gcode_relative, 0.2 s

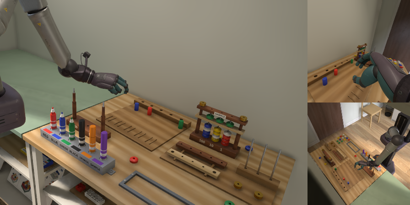R 610 8 171, 63 -18 -75, 25 -87 42, 32, tips 15 23 124, 24 71 125, 6 71 125, -10 40 66, -21 39 60. Base. Camera -161 -701 616, 75 51 -42, 60 -79 11

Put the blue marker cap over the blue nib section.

G91 G1 X19.3 Y4.3 Z-9.7 A-1.2 B4.5 C6.6 S32.6
